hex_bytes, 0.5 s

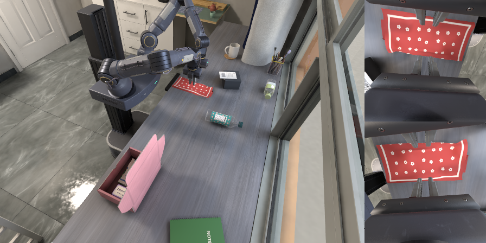R 95 820 1065, 6 99 13, 91 0 -40, 16. L 132 819 1148, -6 99 -13, -92 0 40, 16. Base. Camera 891, 3 75 66, 100 -4 0

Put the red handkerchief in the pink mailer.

8267E3A9E7ED8C1826A3580280AA9B7FD8BD81EAA2800800800
